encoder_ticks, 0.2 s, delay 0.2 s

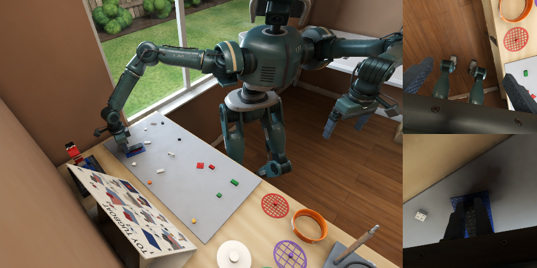R joints 63 116 -115 73 126 -51 17, 47 -718 37, 1 3 -100, -98 -21 -2, 15. L joints 109 14 -93 80 -72 95 -114, 475 21 310, 0 0 -100, 0 -100 0, 110. Torso joints 370. Base. Camera 851 -540 797, -71 18 -68, 28 96 -4
2763,3370,738,2873,3477,1473,2241,15,3292,2211,994,2962,1230,3131,756,110,370,0,0,2048

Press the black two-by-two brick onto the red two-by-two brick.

2751,3358,723,2891,3457,1522,2271,0,3292,2206,993,2958,1230,3133,757,110,369,0,0,2048
